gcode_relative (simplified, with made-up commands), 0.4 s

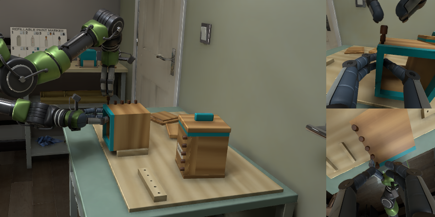R 585 90 1006, -4 -6 -100, -39 -92 8, 21, tips 0 -20 146, 12 18 147, -12 18 147. L 590 96 912, 100 8 0, 8 -100 -1, 5, tips 0 11 143, 12 -11 145, -12 -11 145. Base. Camera 312 -1055 1296, 37 89 -28, 93 -37 6

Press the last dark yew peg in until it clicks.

T1 G91 G1 X-5.1 Y-12.7 Z-6.5 A11.4 B-5.5 C-0.8 S20.9
T2 G91 G1 X-0.1 Y-0.4 Z0.1 A0.0 B0.0 C0.0 S0.0
